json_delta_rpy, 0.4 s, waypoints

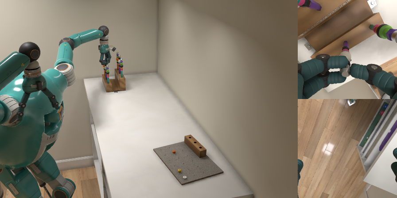R 278 -284 1166, -1 0 -100, 47 88 0, 126, tips 0 -75 146, 12 74 147, -12 74 147. L 65 786 967, 0 0 -100, -6 -100 0, 2, tips 0 11 129, 12 -8 130, -12 -8 131. Base. Camera 1033 -1269 1772, -27 86 -43, 95 30 0

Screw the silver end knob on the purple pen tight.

{"right": {"position": {"x": -0.4, "y": -0.1, "z": -0.3}, "rotation": {"roll": -0.1, "pitch": -0.1, "yaw": -0.1}}, "left": {"position": {"x": 0.2, "y": -0.1, "z": 0.2}, "rotation": {"roll": 0.0, "pitch": 0.0, "yaw": 0.1}, "grip": 0.13, "thumb": {"thumb_x": 0.0, "thumb_y": 5.9, "thumb_z": 0.7}, "index": {"index_x": 0.0, "index_y": -10.2, "index_z": 1.1}, "middle": {"middle_x": 0.0, "middle_y": -8.3, "middle_z": 0.5}}, "base": {"forward": -0.6, "left": 0.5, "turn_left": 0.0}}
